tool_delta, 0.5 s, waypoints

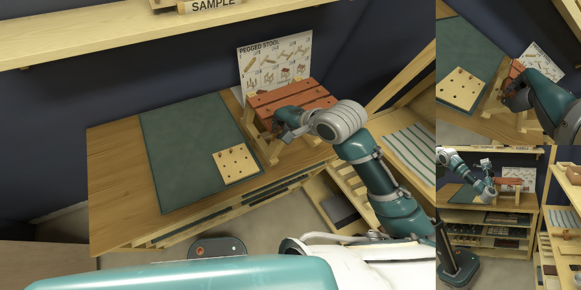R 193 474 331, -1 100 7, -37 -7 93, 1, tips 16 34 124, 16 56 125, 7 45 63, -10 42 56, -22 42 51. Base. Head -4 59. Camera 1585, 0 86 51, 100 0 0

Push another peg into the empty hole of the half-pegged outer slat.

R378508463500502500499t504534484i507468482m500499500r500500500l500500500 B500500500
